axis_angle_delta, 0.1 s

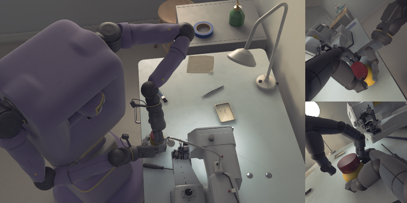R 390 163 792, -24 89 -39, 96 26 1, 54, tips 17 4 106, 26 74 106, 7 74 106. L 387 163 838, -2 1 -100, -86 51 2, 62, tips 17 -1 105, 26 -79 106, 7 -79 106. Camera 970 -366 2111, -44 41 -80, 74 66 -8

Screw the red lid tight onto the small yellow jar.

right position: 0.0 0.0 0.0; gripper: 3.9; thumb: -0.1 2.6 -0.3; index: 0.0 -2.0 -0.4; middle: 0.0 -1.1 -0.2
left position: 0.1 -0.1 0.0; rotation: 0.01 -0.02 1.00 23.3; gripper: 6.2; thumb: 0.0 0.0 0.0; index: 0.0 0.0 0.0; middle: 0.0 -0.1 0.0
